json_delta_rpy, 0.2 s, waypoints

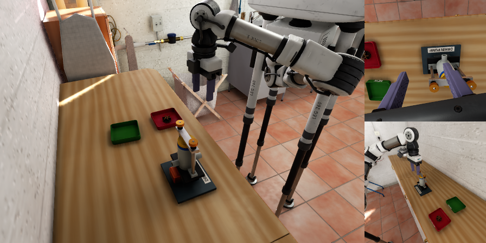R 630 -85 1215, 0 0 -100, 24 97 0, 60. Base. Camera 1114 306 1561, -57 -57 -60, -70 72 -2

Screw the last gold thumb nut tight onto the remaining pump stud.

{"done": true}
